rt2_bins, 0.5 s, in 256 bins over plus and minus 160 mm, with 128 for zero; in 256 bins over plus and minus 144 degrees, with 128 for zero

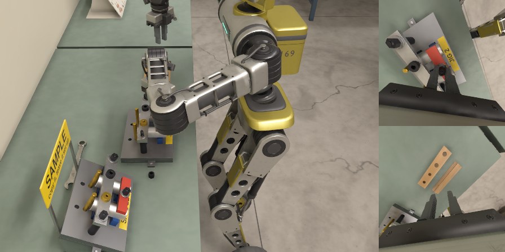R 300 -330 172, 0 0 -100, -69 -72 0, 28. L 332 64 108, 0 0 -100, -68 74 0, 16. Base. Camera 355 1099 924, -9 -76 -65, -99 12 0

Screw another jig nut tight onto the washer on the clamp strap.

0 128 128 128 128 128 128 191 128 128 128 128 128 73 255 128 128 128
